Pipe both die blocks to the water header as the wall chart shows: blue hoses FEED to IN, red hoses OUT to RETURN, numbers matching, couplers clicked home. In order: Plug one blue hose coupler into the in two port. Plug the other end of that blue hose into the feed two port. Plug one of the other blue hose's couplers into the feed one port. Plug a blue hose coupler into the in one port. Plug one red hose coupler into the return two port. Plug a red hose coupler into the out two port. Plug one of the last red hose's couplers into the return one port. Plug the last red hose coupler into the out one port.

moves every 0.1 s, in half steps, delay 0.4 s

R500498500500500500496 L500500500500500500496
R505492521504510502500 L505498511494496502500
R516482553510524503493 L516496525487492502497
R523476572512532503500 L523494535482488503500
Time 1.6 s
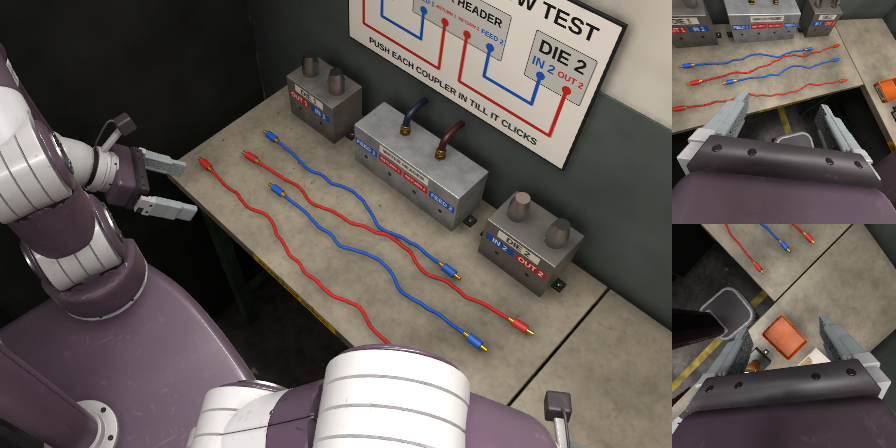C556 R553696295505591541598488516094e505591278 L431699406573565519531493405094e395594382

R525476576515534504500 L523494538481486504496
R524474571515534504500 L524494537482486506500
R524474567514534502493 L526494536485484506497
R521474564515534504500 L529494533485482506500
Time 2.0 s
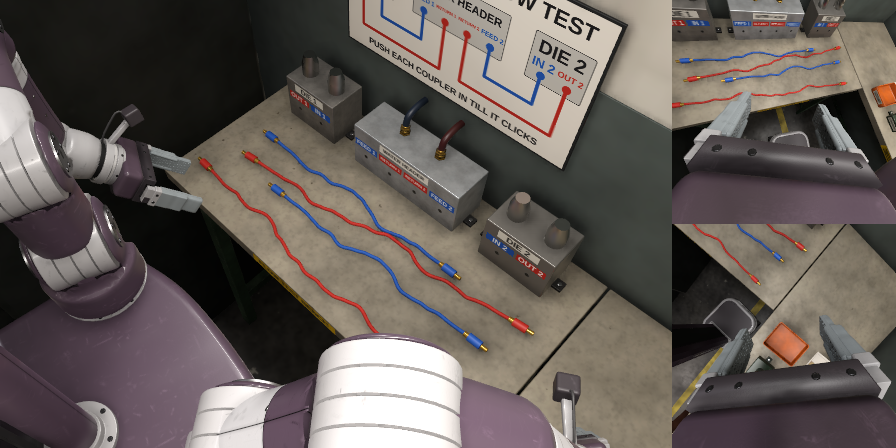C556 R555694302508589544599489504094e505591280 L433698410572567517535486407087e397593383

R519476558515534504496 L531494532487482507496
R520476555514536502500 L532494534489482505500
R519476553515536504497 L532492534490480507497
R514476549515536504500 L535490531490478507500
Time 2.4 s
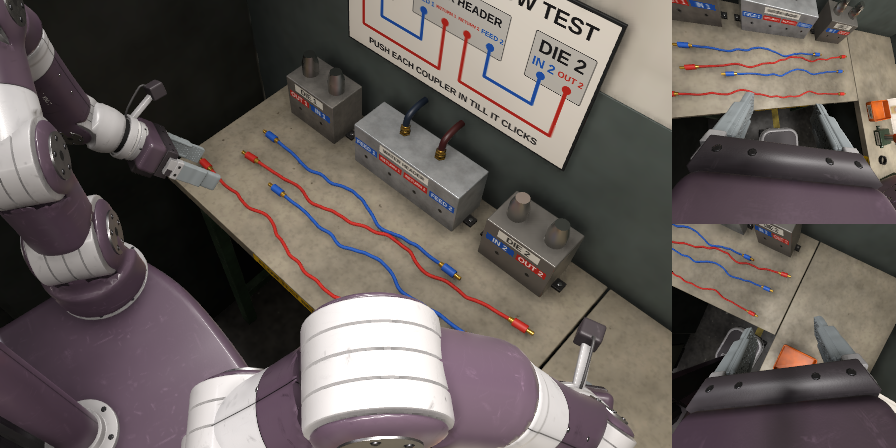C556 R561689318517585549597493477080e503589285 L439697418566573515546476415080e403591385

R513476545514536505497 L536488529492478506497
R511478542514534505500 L536488526494478505500
R508478539514534505497 L538486525496478505497
R507480534514534505500 L538484522498476504500
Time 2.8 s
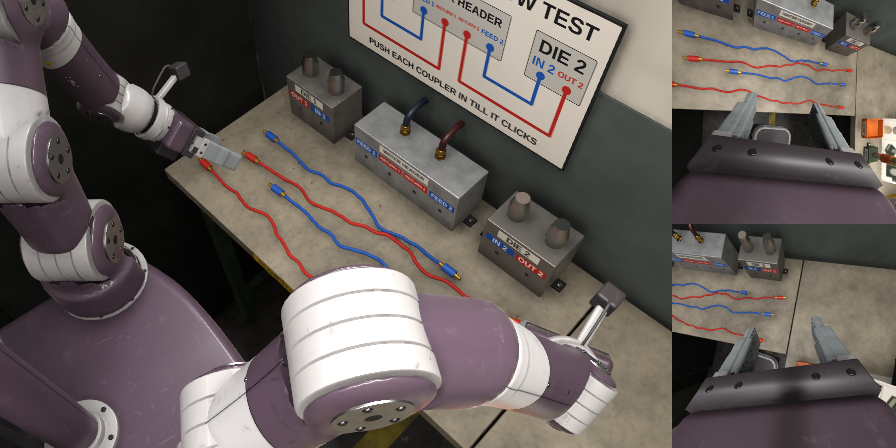C556 R565684330528581551587500451073e500588290 L447697425559579517560472425073e409589385

R505480531514534505497 L540482521497476502497
R503482528514534505500 L540482518498476501500
R502482526512534506497 L541480515498474501497
R498482521512534506500 L541478512500474500500
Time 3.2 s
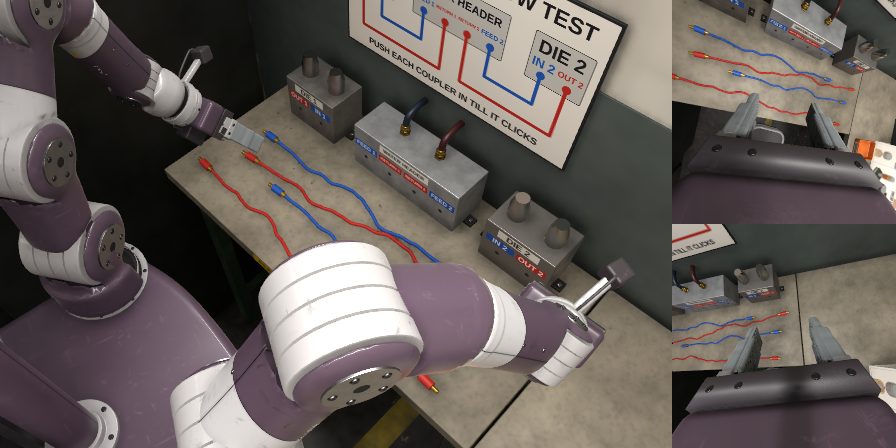C556 R567680339539578549571509430067e497587293 L455694432552582523573472438067e415588384

R495484521512536506496 L545474512502476499496
R493484517511534505500 L546470509503476498500
R489484515511534505496 L548468505506476498496
R487484512503528500500 L552462500511482502500
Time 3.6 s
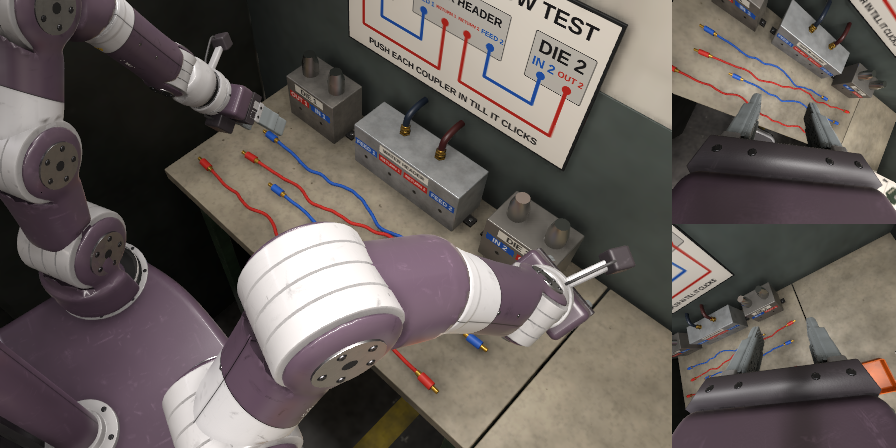C556 R568677345548576545549519415061e494586296 L465691436545584531584472454061e420586382

R484482509490516493496 L554456496520494508495
R483480507482508486500 L557448493528504512500
R482476506480506482495 L558442488532508514496
R482472503479506481500 L559436482535508514500
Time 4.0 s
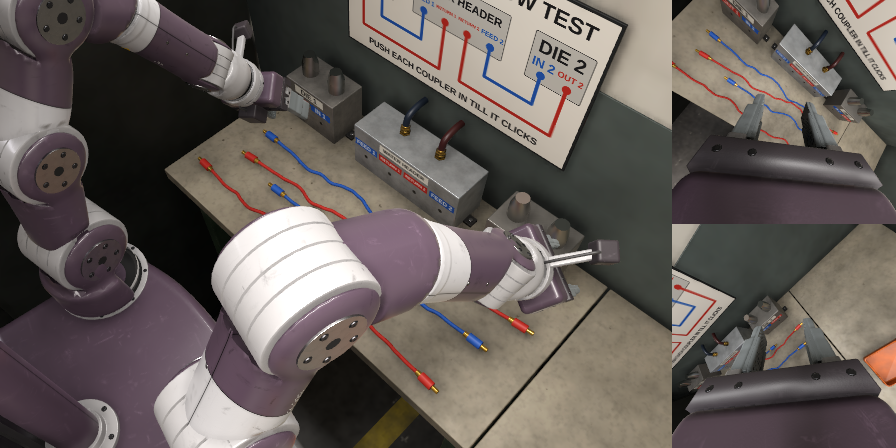C556 R567674349556574536525527407053e490585298 L476685438539582542591473469053e424585378

R480468500476506480500 L558430478534506513500
R484476499482504486500 L543446481525504507500
R494490499493502493500 L517478490511502502500
hold
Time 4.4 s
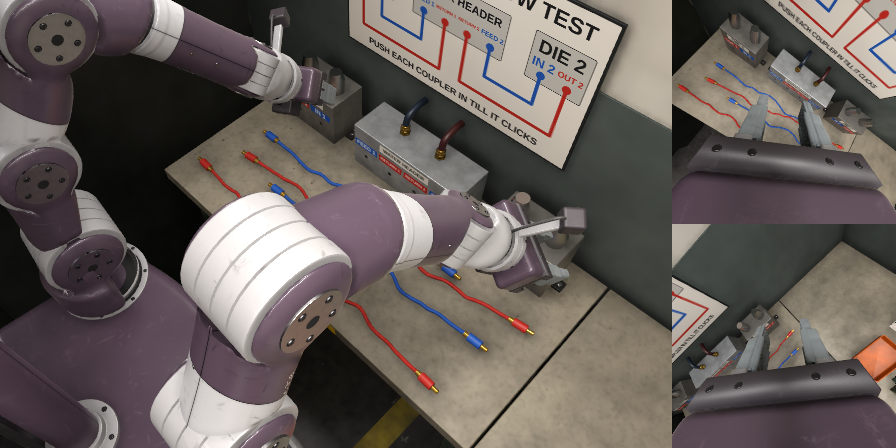C556 R563669351567571522520512403044e486584300 L488674436532575558592490463044e427585372

R497498500
L497498500
hold
R498498497
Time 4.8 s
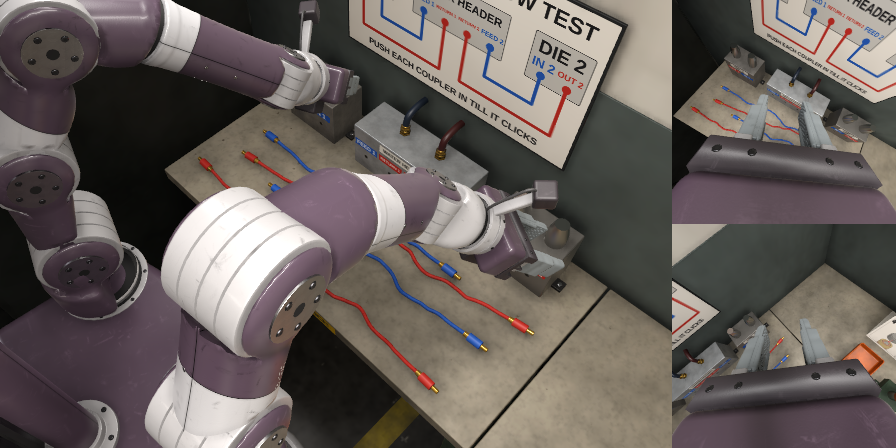C556 R561665351573567513518500402044e483583302 L496665433530567568592500460044e429585368

R496498495
hold
hold
hold
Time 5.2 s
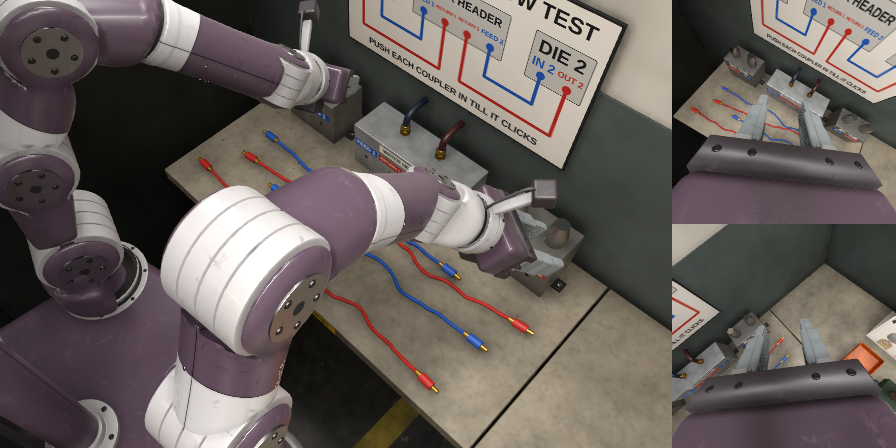C556 R561665351573567513518500402044e482583302 L496665434530567568592500460044e429585368

B500504501
B501515505
R494496502 B501529510
B501542515
L484502516 B502550518
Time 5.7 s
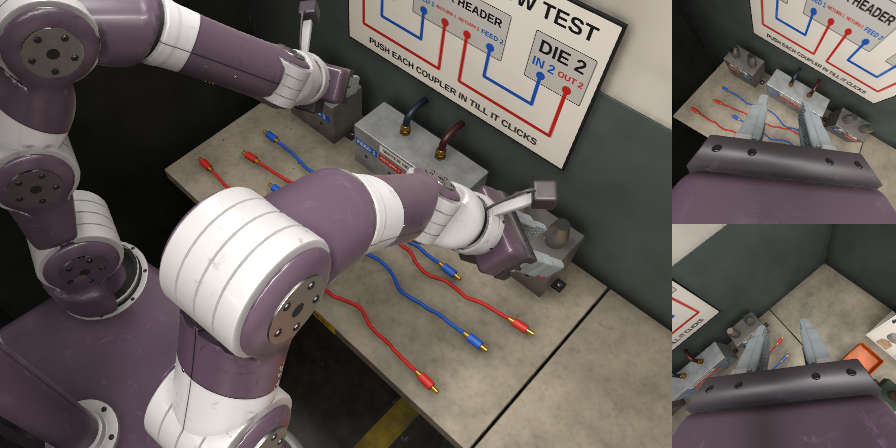C556 R561665351573567513518500402044e482583301 L496665434530567568592500460044e429585368

B502553518
B502549517
B501540514
B501527509
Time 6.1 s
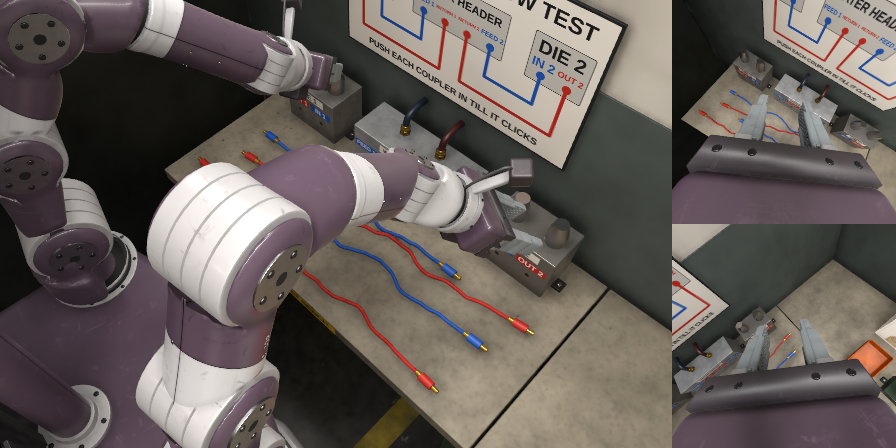C556 R554665363572567516521500402044e475583312 L487665443528567569593500463044e421585378

B501513504
hold
hold
hold
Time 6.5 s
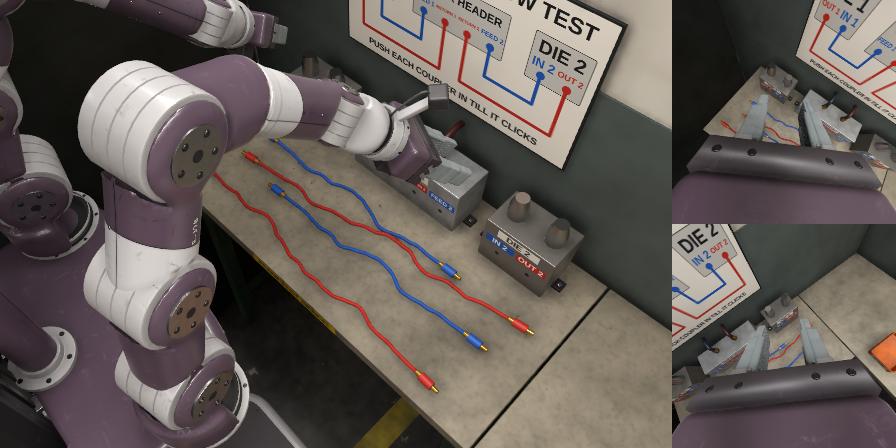C556 R536664389572567519526499403044e463583331 L464665467525567570594499467044e405585394

hold
hold
hold
R498498497
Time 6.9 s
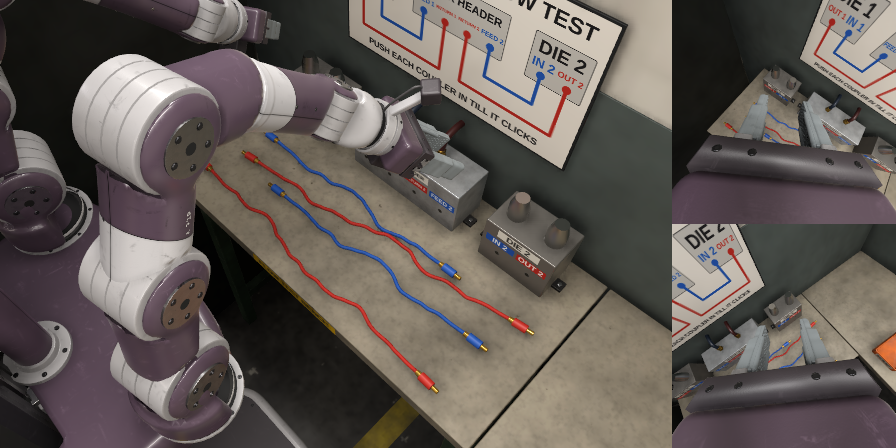C556 R535665390572567520526500404044e461583334 L464665467524567570595500468044e402585397

hold
hold
hold
R497502499 L497502499
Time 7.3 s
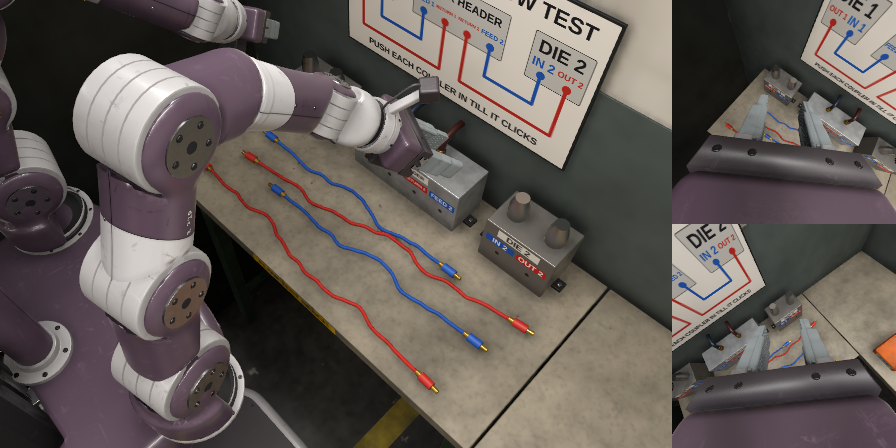C556 R534665391572567519527500404044e461583335 L463665468524567570595500468044e402585397

R496508500e500512500 L497510499e500512500
R496518498e499522498 L496518498e499522498
R498526497e499530498 L496526498e497530499
R498534497e500536500 L498534497e500536500
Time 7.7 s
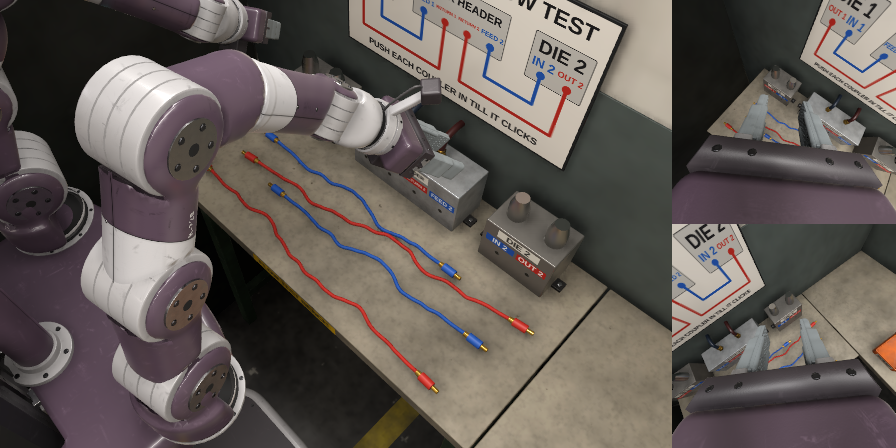C556 R535665391572567520527500404044e461583334 L463665467524567570595500468044e402585397

R499542498e501540502 L499540498e501540502
R499548498e503542505 L499546498e504542502
R499546498e502542503 L497546499e504542502
R497540499e500540500 L497542499e501542502
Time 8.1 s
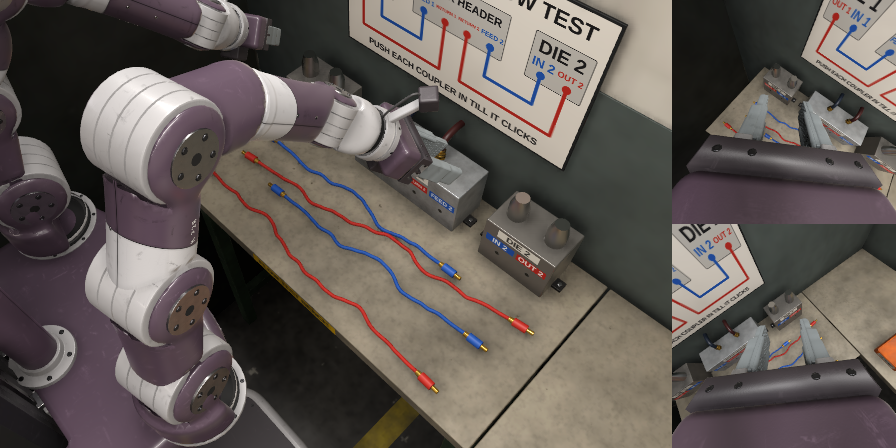C556 R535669391572567519527500404044e461587335 L463669468524567570595500468044e402589397

R496538498e500542500 L498540497e500542500
R496538498e499540498 L498536497e499540498
R498540497e500542500 L498538497e500542500
R499542498e501542502 L497540499e500542500
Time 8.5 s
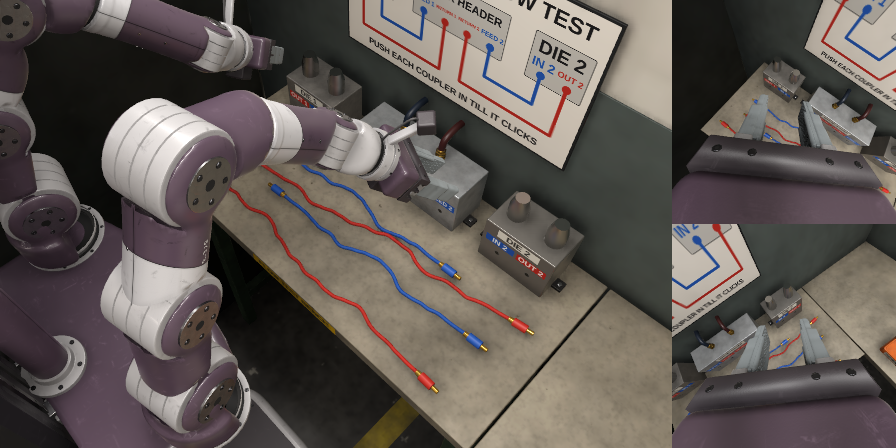C556 R535679391572567519527500404044e461597335 L463679468524567570595500468044e403598397

R499542498e501542502 L497542499e501542502
R499538498e500542500 L499540498e500542500
R499538498e500542500 L499538498e500542500
R496538498e500542500 L499536498e500540500
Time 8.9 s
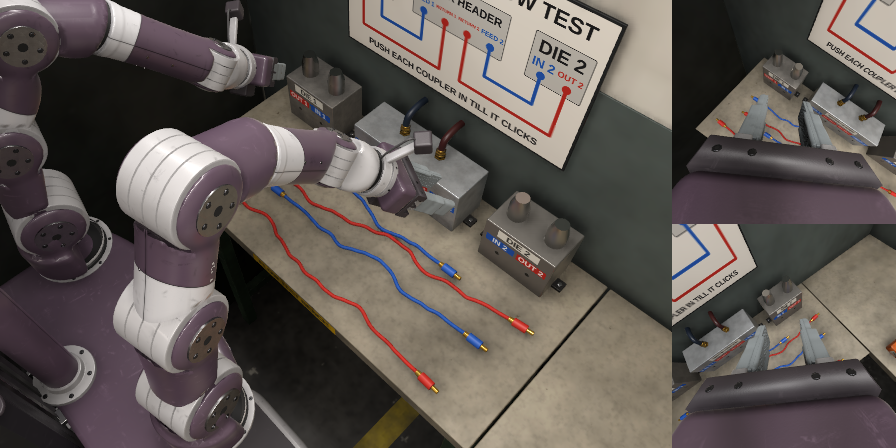C556 R535688391572567520527500404044e461606335 L463689467524567570595500468044e403607397

R497540499e500542500 L497540499e500542500
R499538498e500542500 L497540499e500542500
R499540498e500542500 L499540498e500542500
R499542498e500542500 L498542497e500542500
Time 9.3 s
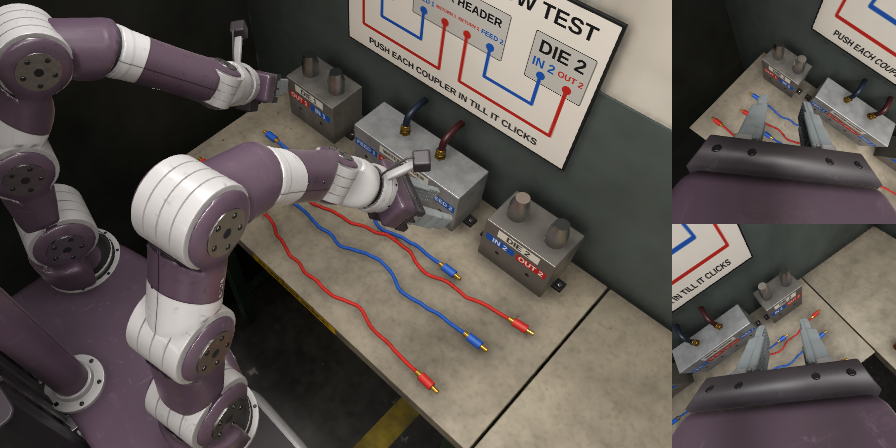C556 R535698391572567519527500404044e461615335 L463698468524567570595500468044e403617397

R499540498e500542500 L498540497e500542500
R496538498e500542500 L499540498e500542500
R496540498e500542500 L499540498e500542500
R499538498e500542500 L497538499e500540500
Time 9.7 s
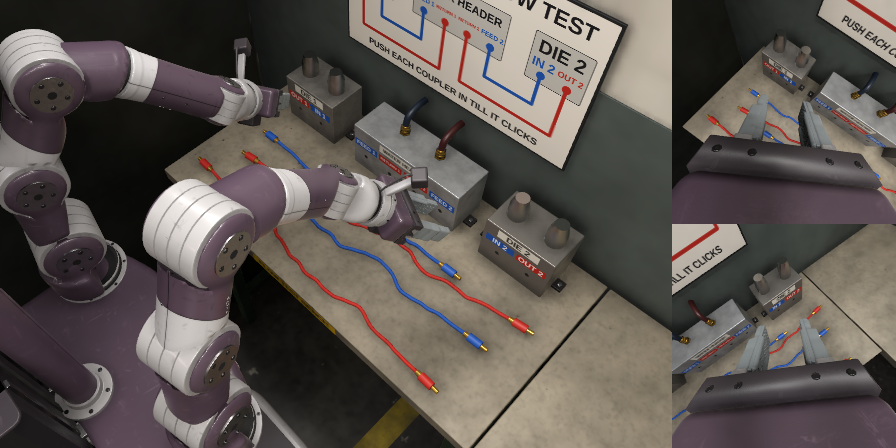C556 R535707391572567520527500404044e461624335 L463707468524567570595500468044e403626397

R499538498e500542500 L497538499e500540500
R499540498e500542500 L499538498e500542500
R497540499e500542500 L498540497e500542500
R497540499e500542500 L498542497e500542500
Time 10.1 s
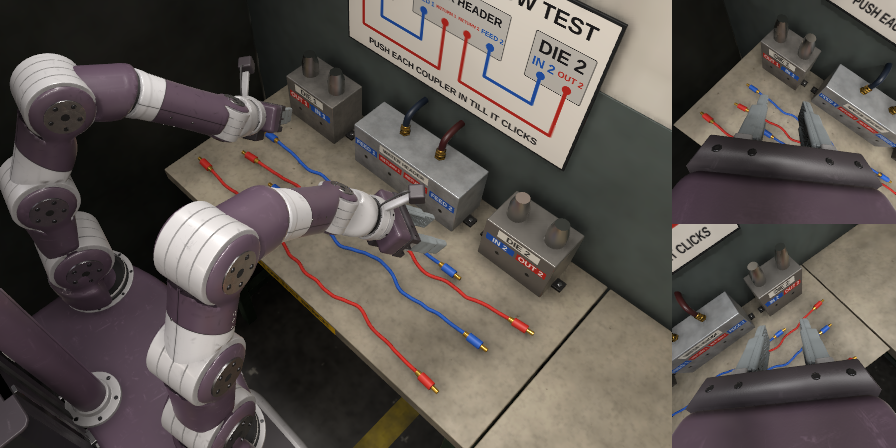C556 R535716391572567520527500404044e461634335 L463717468524567570595500468044e403635397

R498538497e500540500 L497538499e500542500
R498534497e499538498 L497534499e497540499
R499528498e497538495 L499528498e496538498
R499520498e497530495 L499518498e496528498
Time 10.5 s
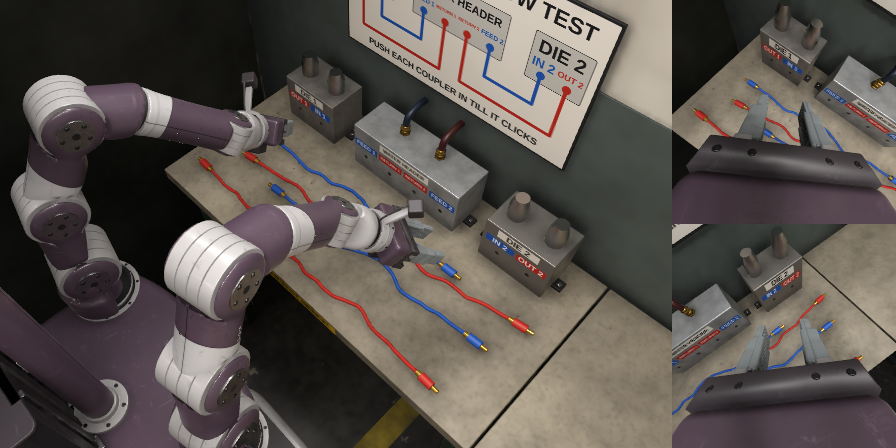C556 R535726391572567520527500404044e461643335 L463726468524567570595500468044e403645397

R499512498e499516498 L499510498e497516499
hold
hold
R510508505501512495500 L493510523504488500500
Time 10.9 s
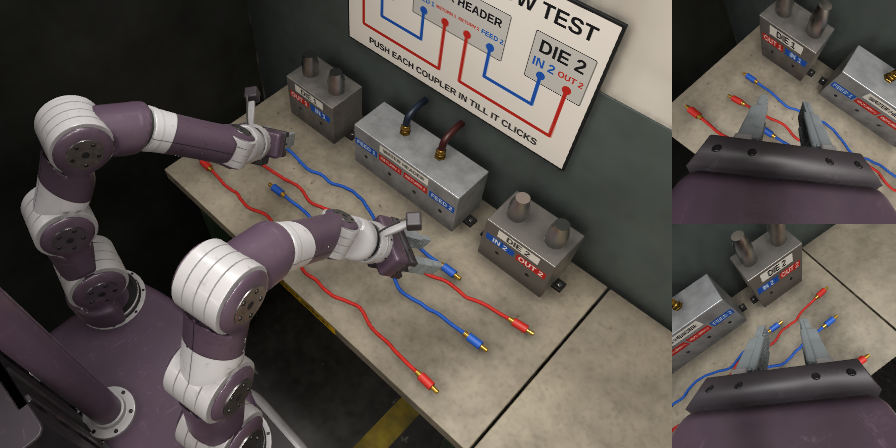C556 R535734391572567520527500404044e461652335 L463734468524567570595500468044e403653397

R523518512504524491500 L488518547511474498500
R531526516502530492500 L489524556511466498500
R531530516500532493500 L487528557508464498500
R528530516500532496500 L484530554504464500500
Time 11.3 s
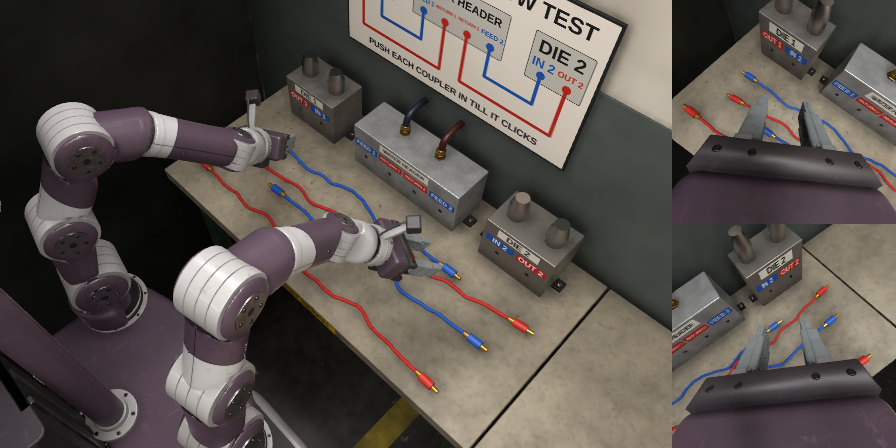C556 R535735391572567520527500404044e461654334 L463735468524567570595500468044e402655397

R524530516502532499500 L483530552502462499500
R521532515502532499500 L483530550502462499500
R518532515502534499500 L483530545500464500500
R515532517500534500500 L484532543500464500500
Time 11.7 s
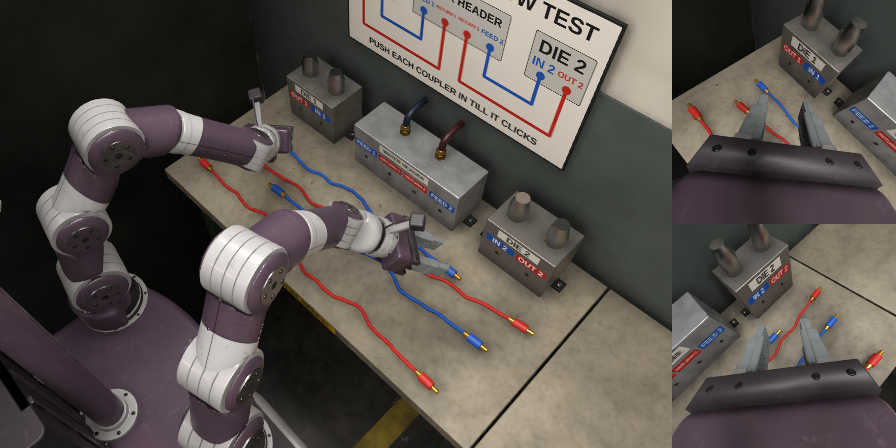C556 R541741394578562504506500400044e467659347 L461740479508562578600500490044e412661404

R511532519500532500500 L485532537503462501500
R510530520500532500500 L487528533503462501500
R507526519501534497500 L490522529500462500500
R502524520501534497500 L489520525500464500500
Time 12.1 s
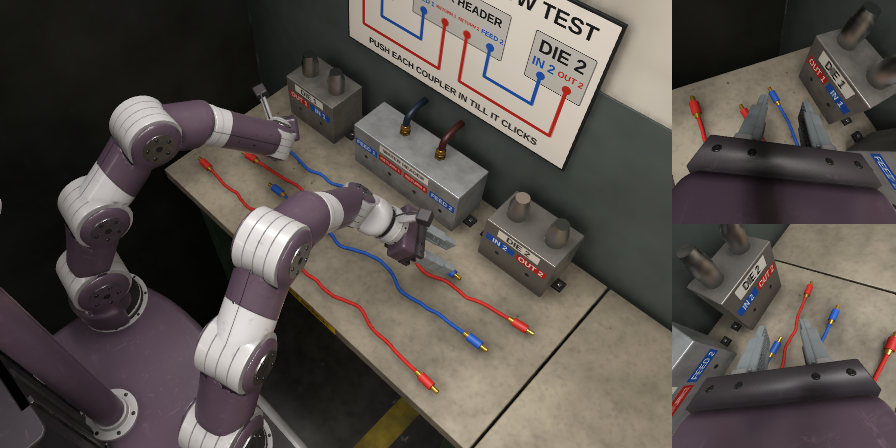C556 R546748398577562484480500402044e473669360 L457747491485562577598500519044e422669413

R499524522500532500500 L492522521502464499500
R498534524500532500500 L495532519503464501500
R497544523502530499500 L498542515501466502500
R498532513500518500500 L498530508500480500500
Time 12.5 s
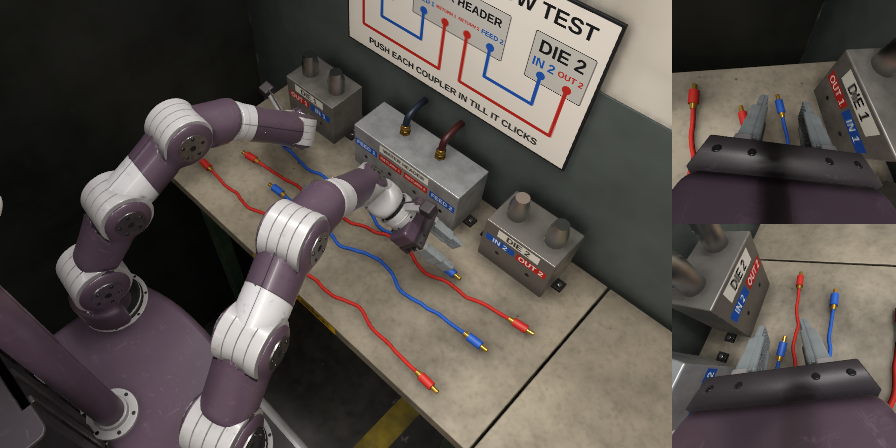C556 R548755402570562465455500411044e478682371 L454754499464562570589500546044e430680422

L498510501502494499500
R497496495
hold
hold
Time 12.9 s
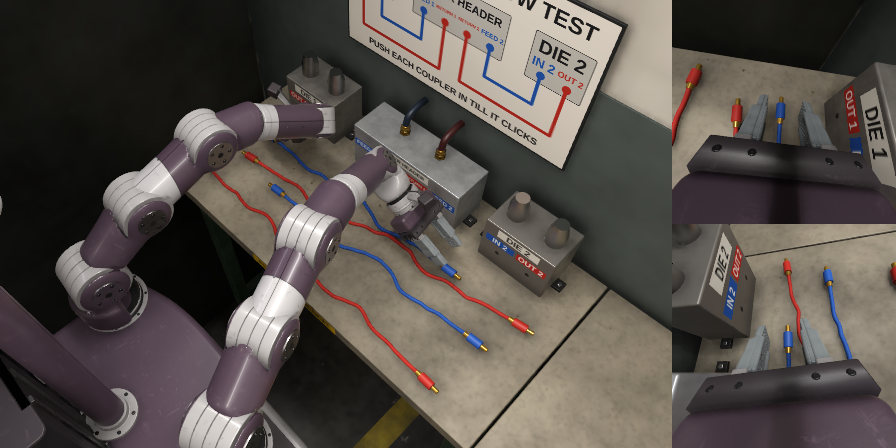C556 R548762408559562448434500424044e482700381 L453761503446562557573500568044e437695430

hold
R503500501
hold
hold
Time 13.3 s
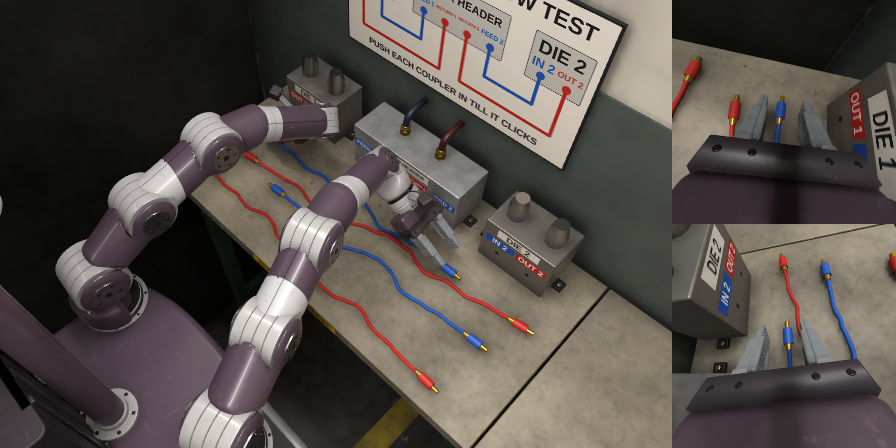C556 R547764408558562447433500426044e483703382 L453762504445562556571500571044e438697431

R504528491502506499492 L489526504500498500492
R507554484502512499500 L481554511
R506554487 L487556510
R501538495 L495540503
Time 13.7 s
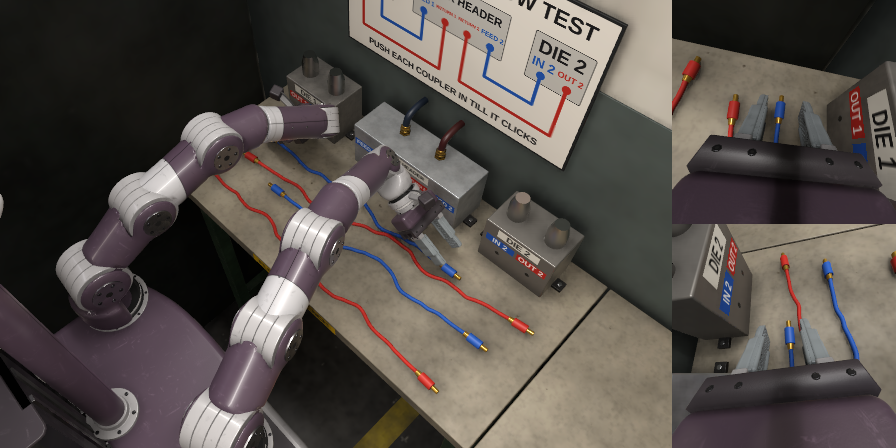C556 R548764409558562447433499426044e483703383 L453763504445562556571500570044e438697431

R498518497 L496518498500500500500
R498510497 L498502497
hold
R498510497503500501465 L501500497500500500464
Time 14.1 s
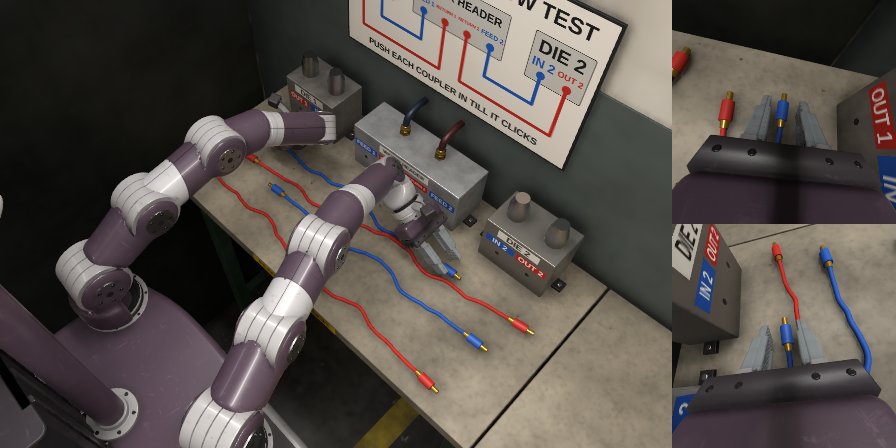C556 R549773407555562444429500430036e485710384 L451772506444562555570500571036e438702433

L499498498
hold
hold
R501502497500500500500
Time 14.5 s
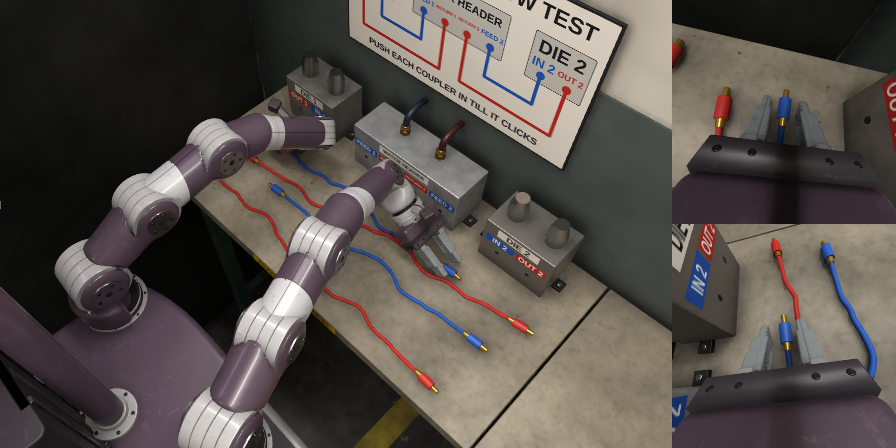C556 R549774407556561444429500429035e485711384 L451774506444562555570500571036e439704434

hold
hold
hold
hold
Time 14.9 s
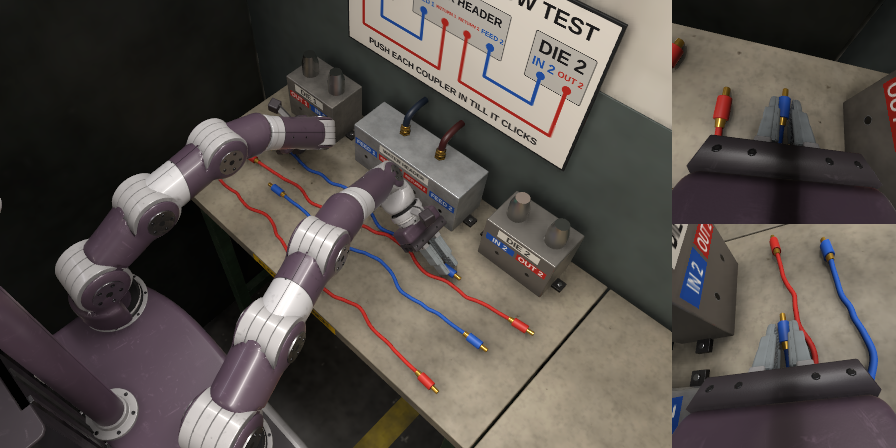C556 R549775407556561444429501429016e485711384 L451774506444562555570500571017e439704434

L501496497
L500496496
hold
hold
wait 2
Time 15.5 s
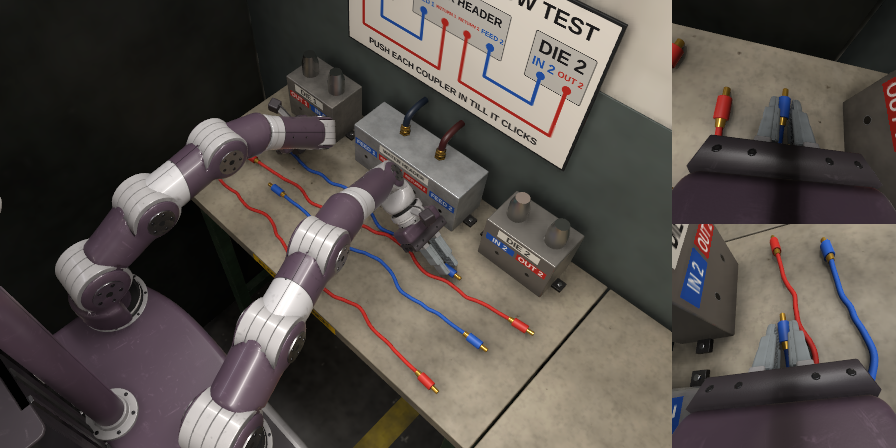C556 R549775407556561444429501430016e485711384 L451774506444562555570500571017e439704434

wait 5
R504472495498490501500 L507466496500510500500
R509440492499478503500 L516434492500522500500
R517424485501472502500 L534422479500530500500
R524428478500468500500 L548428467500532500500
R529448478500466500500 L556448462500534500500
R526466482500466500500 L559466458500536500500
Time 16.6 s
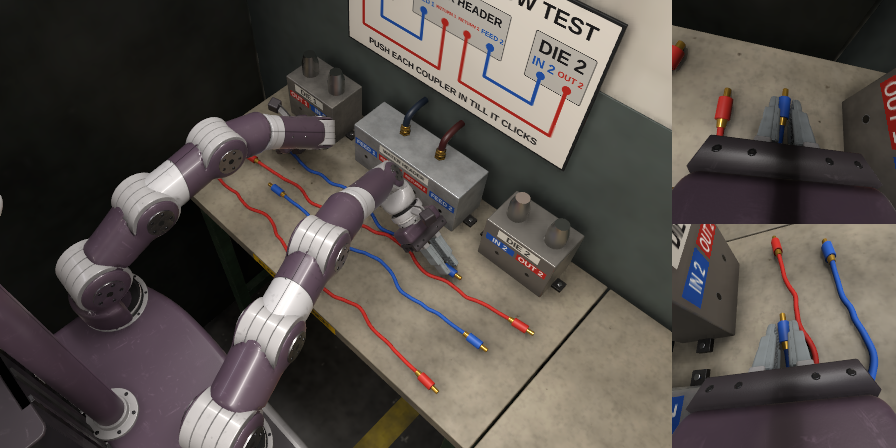C556 R550773407558561446431500427016e485708383 L451772506445562557572500569017e438701433

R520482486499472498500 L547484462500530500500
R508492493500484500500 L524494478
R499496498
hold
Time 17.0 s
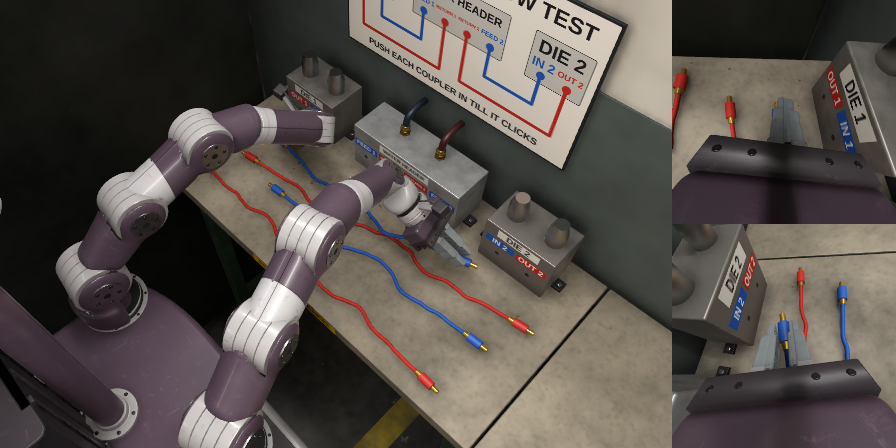C556 R555759403568562461451500413016e483689374 L461757500461561569587500549000e436687424

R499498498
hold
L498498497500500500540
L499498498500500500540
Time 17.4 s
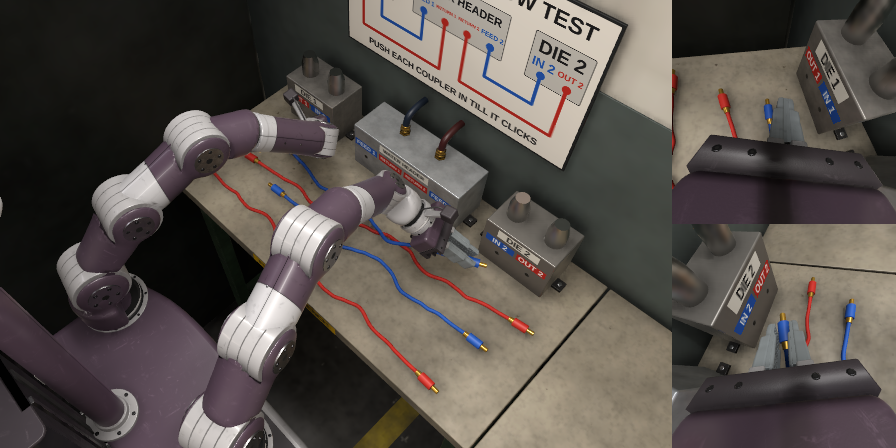C556 R558757402573562471463500407016e483683370 L468755495471561573593500537000e436684419

L499498498500500500539
hold
hold
hold
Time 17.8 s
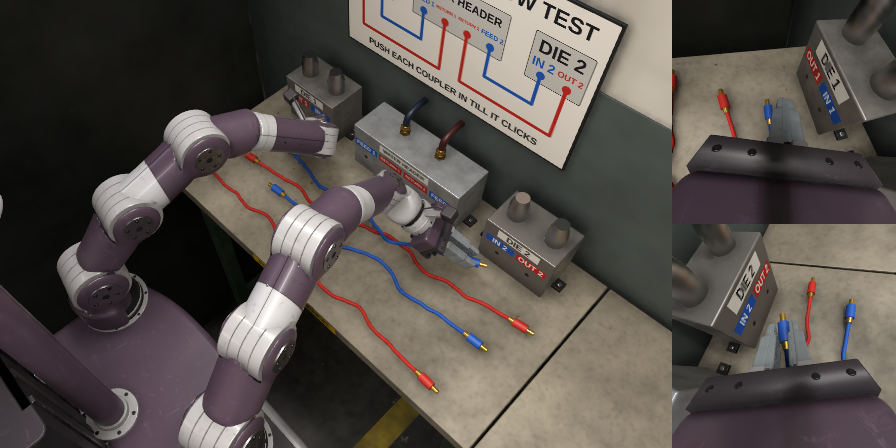C556 R558757401573562470463500407016e483683370 L468755495471562573593500537012e436684419

L489512497500488500496
L482524497500476500493
L479530496500472500500
L482528497502474499500
L488516496
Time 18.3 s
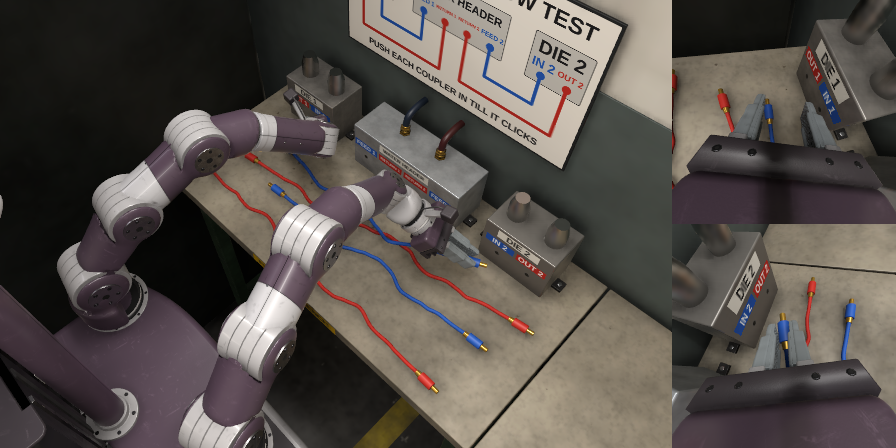C556 R558757402573562470463500407016e483683370 L468755495471562573593500537051e436684419

L493504497500496500500
hold
hold
L491528508500492500492
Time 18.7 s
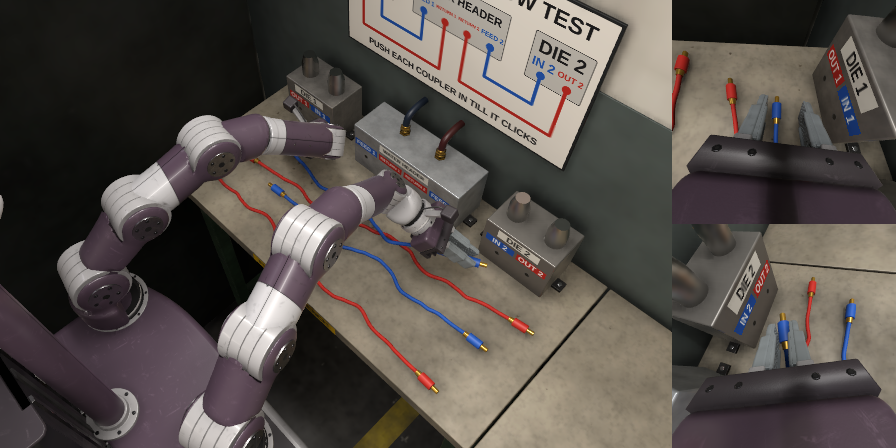C556 R558757402573562470463500407016e483683370 L464761494457561566584500554044e440691422

L483556515500486500500
L487558510500490500500
L495542503
L496520498
